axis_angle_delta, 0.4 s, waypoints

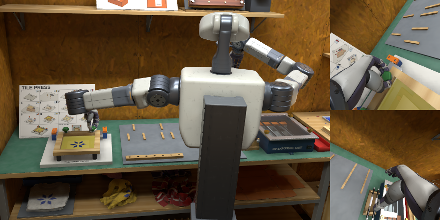R 612 -125 405, 0 0 -100, 100 0 0, 96, tips 15 -12 123, 21 106 124, 4 106 125, -13 107 122, -28 104 102. L 513 599 99, -1 0 -100, -96 27 1, 28, tips 16 -25 124, 24 -68 126, 5 -68 125, -10 -43 56, -22 -41 51. Base. Camera -1191 162 869, 93 3 -36, 4 -100 4

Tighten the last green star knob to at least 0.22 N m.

right position: 0.0 0.0 0.0
left position: 0.0 0.1 0.0; rotation: -0.02 -0.01 -1.00 25.1; gripper: 3.0; thumb: 0.0 0.2 0.0; index: 0.0 -0.2 0.0; middle: 0.0 -0.2 0.0; ring: 0.0 0.0 0.0; little: 0.0 0.0 0.0
base: 0.0 0.0 0.0
